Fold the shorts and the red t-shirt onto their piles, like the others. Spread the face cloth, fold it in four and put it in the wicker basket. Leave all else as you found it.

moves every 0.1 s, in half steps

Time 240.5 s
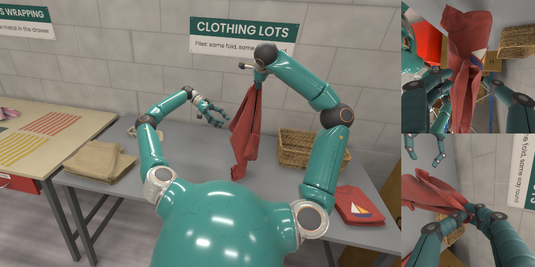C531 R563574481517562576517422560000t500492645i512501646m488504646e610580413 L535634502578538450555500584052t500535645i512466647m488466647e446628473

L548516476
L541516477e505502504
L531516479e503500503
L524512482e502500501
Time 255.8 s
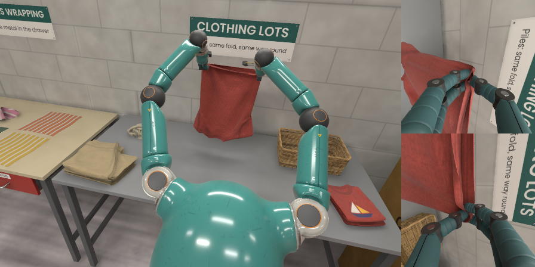C531 R575579531520546587510411544000t500492645i512501646m488504646e601592428 L510578546518561577514421559000t500508645i512497647m488497648e458589459

R501530564517500497500 L505530562525500494500
R503538561512500497500 L503538561520500496500
R505546557508500497500 L504546559514500498500
R504556550507500499500 L506556549512500499500
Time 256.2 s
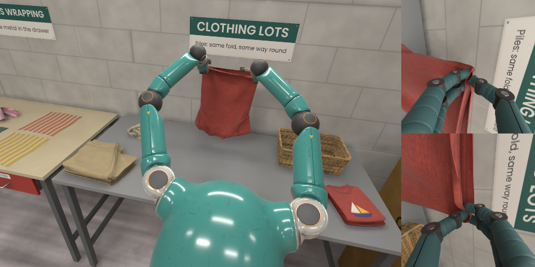C531 R576587544521537590508407536000t500492645i512501646m488504646e597599434 L512586559519548585511412547000t500508645i512497647m488497648e455596463

R503562537 L503562537508500497500
R499562511500500500500 L499564513501500498500
R495560487495500502500 L495562487495500502500
R493562466490500502500 L493560466490502502500
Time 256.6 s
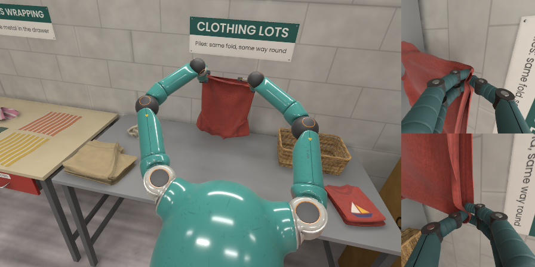C531 R576601548521537590509407536000t500492645i512501646m488504646e601604436 L512600563519547586511412546000t500508645i512497647m488497648e450602465

R491562456488500501500 L489562456488500501500
R490562454488500501500 L488562455490500502500e457508487
R489558456489500504500 L489560456490500502500e461506484
R489556456489500504500 L489556456490500502500
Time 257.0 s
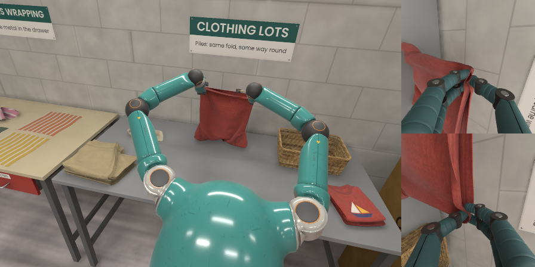C531 R573615538520545587510410543000t500492645i512501646m488504646e611607434 L509614553519553583512415552000t500508645i512497647m488497648e440604463

R490554454490500502500 L490556454492500503500
R489554451493500501500 L488556453492500503500
R489556451493500501500 L489554451491500500500
R489554451490500502500 L489552451491500500500
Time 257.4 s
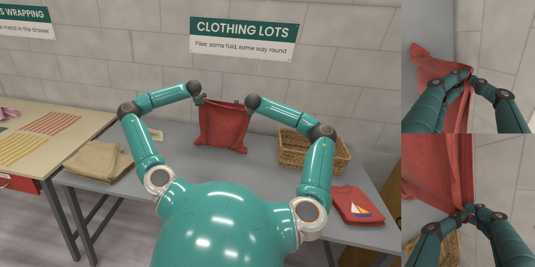C531 R571627527520550585511413548000t500492645i512501646m488504646e617610432 L507626542518558579513419557000t500508645i512497647m488497648e433607460

R488554453490500502500 L489554451493500501500
R488554453492500503500e519506493 L488556453493500501500
R488556455492500503500 L489556456492500503500
R491556456491500500500 L490558458492500503500
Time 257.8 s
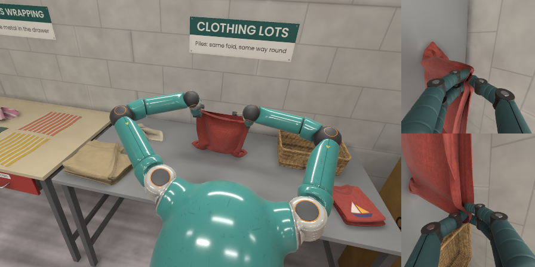C531 R568639517519555581513416554000t500492645i512501646m488504646e621611431 L504638532517562576514422561000t500508645i512497647m488497648e426610457

R492560459491500500500 L490560458493502501500
R491560461493500501500 L490560460493502501500
R491560463495500502500 L491560461493500501500e486508492
R492562464493500501500 L492562464493500501500e488506492
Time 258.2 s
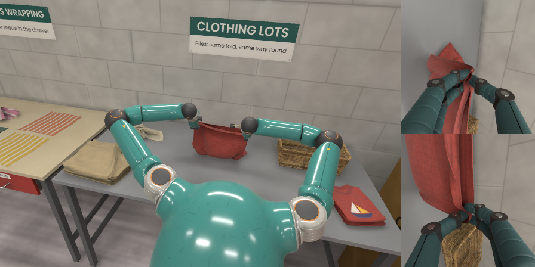C531 R567653508518559579513419558000t500492645i512501646m488504646e624616431 L502652523517566573515425564000t500508645i512497647m488497648e422613455

R492564464492500503500 L493564466495500502500
R491566467492500503500 L491566467495500502500
R492566470 L493566468493500501500
R494566471496500500500 L494566471493500501500
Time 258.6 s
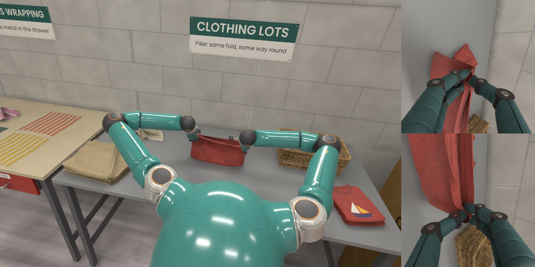C531 R565667501517563576514422561000t500492645i512501646m488504646e625621433 L501666516516569570516428568000t500508645i512497647m488497648e420616454

R493568473496500500500 L495568473
R494568475t500524486 L496568476497500501500
R495568478 L495568478497500501500e501514507
R496562480 L496562480
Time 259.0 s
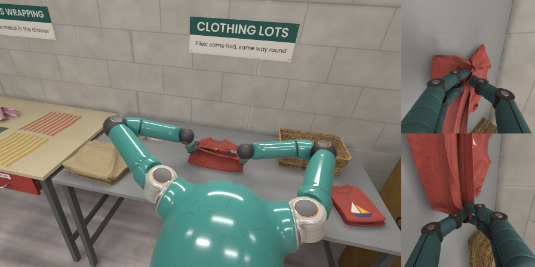C531 R564682495517564574514424563000t500492645i512501646m488504646e624629435 L499681510516571568516430569000t500508645i512497647m488497648e419621456

R497552483 L499550484
R499538488 L498540490497500501500
R499528493 L496528494
R497514497 L499514497
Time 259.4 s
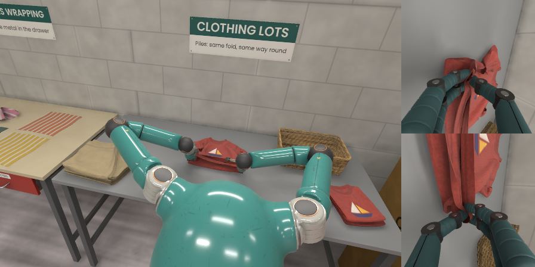C531 R563691493517564574514423563000t500492645i512501646m488504646e624635436 L499690508515572568516431570000t500508645i512497647m488497648e420624457

L501504498
hold
hold
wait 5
B496500500
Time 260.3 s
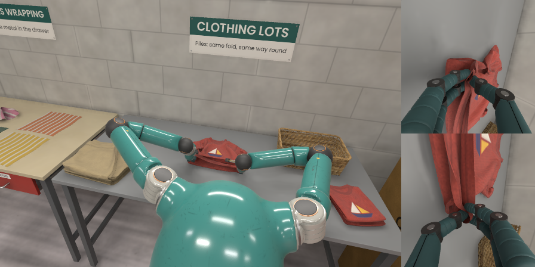C531 R563692493517565574514424563000t500492645i512501646m488504646e624635436 L499691507515572568516431570000t500508645i512497647m488497648e420624458

B486499500
B472499500
L499496493 B460498500
B450497500
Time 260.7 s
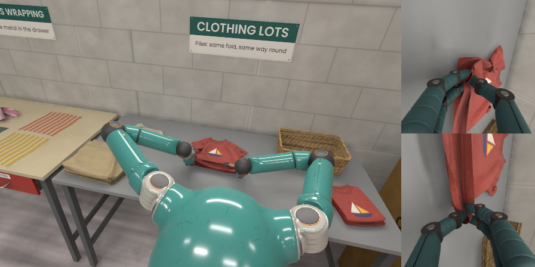C531 R560692482517565574514424563000t500492645i512501646m488504646e621635425 L496691497515572567516431570000t500508645i512497647m488497648e418624447

B444497500
R501500498 B439497500
B438497500
B439497500
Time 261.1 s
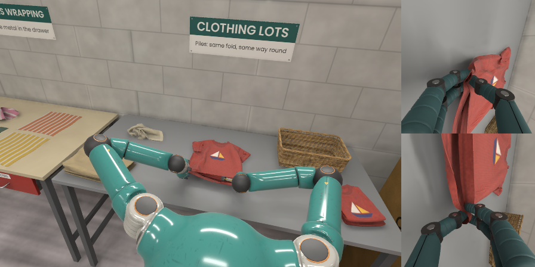C531 R554692456517565574514424563000t500492645i512501646m488504646e615635400 L490691471515572568516431570000t500508645i512497647m488497648e412624422

B443497500
B450498500
B460498499
B471498499
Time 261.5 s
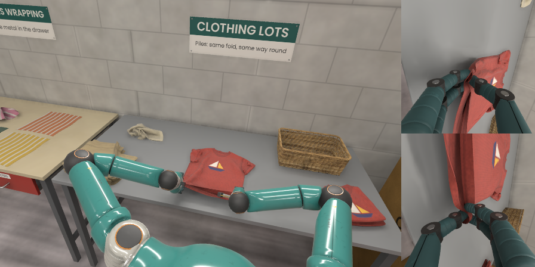C531 R549691434518564575514423563000t500492645i512501646m488504646e610635378 L485691449515572568516430570000t500508645i512497647m488497648e407624400

B484499500
hold
hold
hold
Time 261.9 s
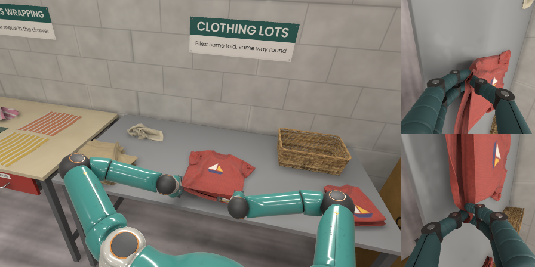C531 R549692431517565574514424563000t500492645i512501646m488504646e609635374 L485691446515572568516431570000t500508645i512497647m488497648e406624396

hold
hold
R500500500
hold
hold
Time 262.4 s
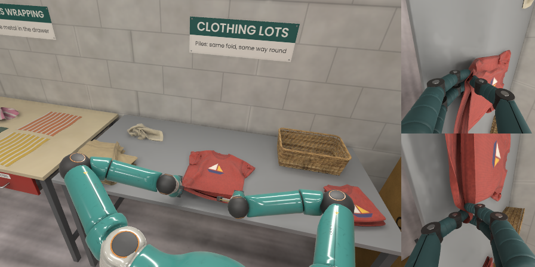C531 R549692431517565574514424563000t500492645i512501646m488504646e609635374 L485691446515572568516431570000t500508645i512497647m488497648e406624396

hold
R498510495 L497512492
R498520490 L494524484
R499524488 L491528481
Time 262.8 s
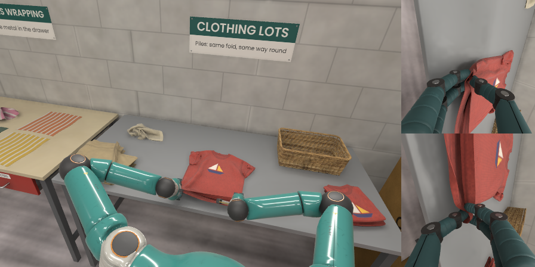C531 R548695429518565574514424563000t500492645i512501646m488504646e609637374 L484694443515572568516431570000t500508645i512497647m488497648e405625396

R499522488 L492524483
R499514493 L496516489
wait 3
R500500500
hold
hold
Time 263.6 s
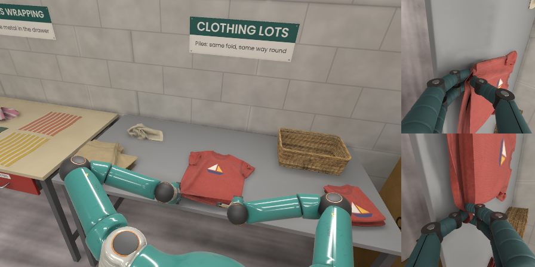C531 R548697428517565574514424563000t500492645i512501646m488504646e609639374 L483697442515572568516431570000t500508645i512497647m488497648e405627396

hold
Rt500520488i500486491m500485491 Lt500479487i500516491m500518489
Rt500504496i500501497m500500497 Lt500494495i500500497m500501496
Rt500488500i500517500m500515500 Lt500511500i500484500m500484499
Rt500483502i500520501m500519501 Lt500517501i500480501m500482500
Rt500480502i500523501m500521501 Lt500519501i500479501m500479500
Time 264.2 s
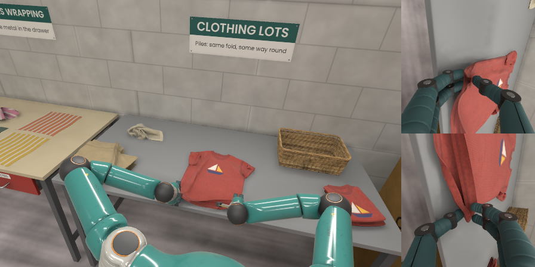C531 R548697428517565574514424563018t500481645i512516646m488517646e609639374 L483697442515572568516431570018t500519645i512483646m488484646e405627396

Rt500489502i500513501m500511501 Lt500511500i500489500m500487500
Rt500496500i500505500m500504500 Lt500503500i500496500m500494500
Lm500499500
Rt500501500
Lm500501500
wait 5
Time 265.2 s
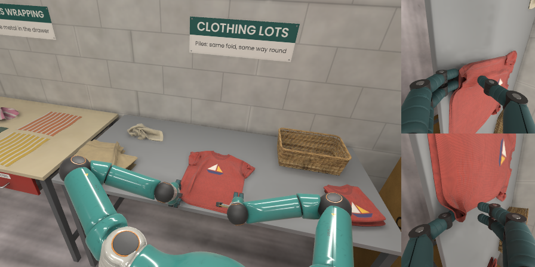C531 R548697428518565574514424563032t500475646i512524646m488524647e609639374 L483697442515572568516431570032t500525645i512476647m488476646e405627396

R507496479497500501500 L486496487496500500500
R515490463492500503500 L473492477490502502500
R520482465487506509500 L476484471486506507500
R523478478483514514500 L488480473480512511500
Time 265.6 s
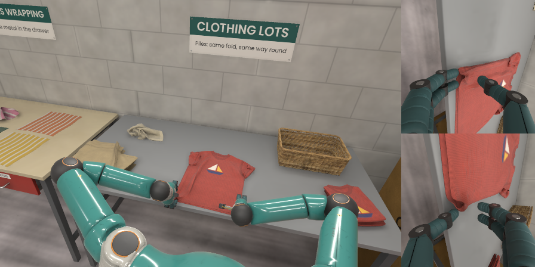C531 R551695422516569570518428567032t500475646i512524646m488524647e613637372 L479695437515577563520436574032t500525645i512476647m488476646e401625391

R526476492484520517500 L499476478478518514500
R524474500485522519500 L507472484480520515500
R523472502485524519500 L512470488480522515500
R521470503485524519500 L516470490477522516500
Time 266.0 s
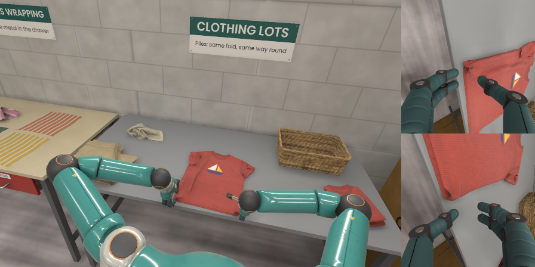C531 R556690421516579559538440570032t500475646i512524646m488524647e618633368 L480690433514587548537451579032t500525645i512476647m488476646e401620390

R519470502485524519500 L518470490477522516500e524476515
R519470502485524519500 L520470489478522514500e529476518
R519470502485524519500 L523472488480522515500
R519474502486524520500 L523474488480522515500
